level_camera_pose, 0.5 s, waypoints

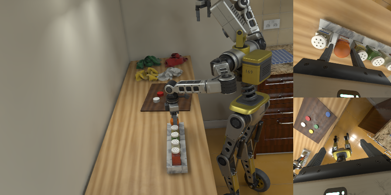R 343 456 2044, 0 100 0, 73 0 69, 110. L 47 857 1379, 0 100 0, 6 0 -100, 55. Base. Camera 974, -6 45 89, 99 13 0
R586614761500600500573500569110 L512714595500600500506500400055 B500500500

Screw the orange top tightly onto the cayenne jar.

L512714595500600500592500461055
